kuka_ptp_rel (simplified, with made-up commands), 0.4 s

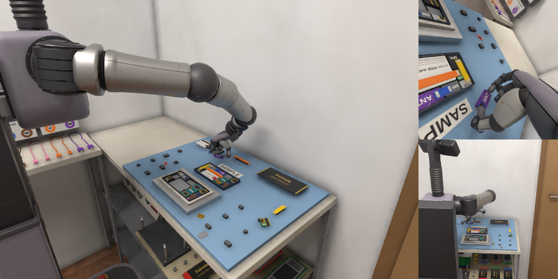R joints 83 27 57 53 -29 -63 -109, 522 -107 42, -1 0 -100, -34 94 0, 19, tips 14 17 91, 14 60 92, 5 37 57, -8 34 52. Torso joints 795. Base. Camera -28 -756 486, 56 72 -40, 78 -62 -2

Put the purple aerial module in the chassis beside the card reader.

PTP_REL {A1 14.64, A2 12.96, A3 -17.35, A4 33.87, A5 -4.85, A6 42.53, A7 38.56}
GRIP(4.3)
SET_index({index_x -0.3, index_y -1.7, index_z -0.7})
SET_middle({middle_x 0.0, middle_y 0.1, middle_z -3.1})
SET_ring({ring_x 0.0, ring_y 0.0, ring_z -2.2})
SET_torso({t1 -0.9})
